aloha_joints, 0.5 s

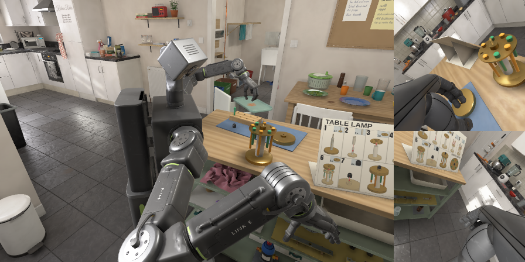R joints -64 60 92 126 90 -81 7, 313 -473 1024, 0 0 -100, 100 0 0, 81, tips 13 -10 103, 18 89 104, 3 90 105, -11 90 102, -24 88 86. L joints 126 75 -109 95 118 -71 -29, 495 354 1075, 1 -1 -100, -68 73 -1, 25, tips 12 -21 105, 20 -58 105, 5 -58 106, -9 -34 55, -18 -32 50. Torso joints 659. Base. Camera 10 -772 1476, 14 88 -45, 99 -16 -1
[2.191, 1.316, -1.903, 1.651, 2.055, -1.241, -0.499, 0.31, 0.012, -0.021, 0.105, 0.020, -0.058, 0.105, 0.005, -0.058, 0.106, -0.009, -0.034, 0.055, -0.018, -0.032, 0.050, -1.113, 1.055, 1.603, 2.204, 1.570, -1.411, 0.120, 1.00, 0.013, -0.010, 0.103, 0.018, 0.089, 0.104, 0.003, 0.090, 0.105, -0.011, 0.090, 0.102, -0.024, 0.088, 0.086, 0.659, 0.000, 0.000, 0.000]

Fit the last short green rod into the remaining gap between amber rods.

[2.186, 1.421, -1.982, 1.395, 1.971, -1.231, -0.591, 0.31, 0.012, -0.020, 0.104, 0.020, -0.058, 0.105, 0.005, -0.058, 0.106, -0.009, -0.034, 0.054, -0.018, -0.032, 0.050, -1.113, 1.057, 1.604, 2.204, 1.569, -1.412, 0.121, 1.00, 0.013, -0.010, 0.103, 0.018, 0.089, 0.104, 0.003, 0.090, 0.105, -0.011, 0.090, 0.102, -0.024, 0.088, 0.086, 0.659, 0.000, 0.000, 0.000]
